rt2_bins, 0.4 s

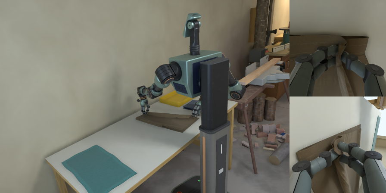R 244 -184 39, -21 79 -57, -16 55 82, 0, tips 0 -7 142, 12 7 145, -12 7 144. L 623 62 33, 2 -10 -99, 26 -96 10, 1, tips 0 11 145, 12 -7 146, -12 -7 146. Base. Camera -928 1015 876, 80 -49 -35, -55 -83 -10

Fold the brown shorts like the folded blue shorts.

0 128 128 130 128 128 128 154 128 95 137 128 157 135 128 155 134 128 128 130 127 127 128 152 128 164 138 128 96 135 128 96 135 128 128 128
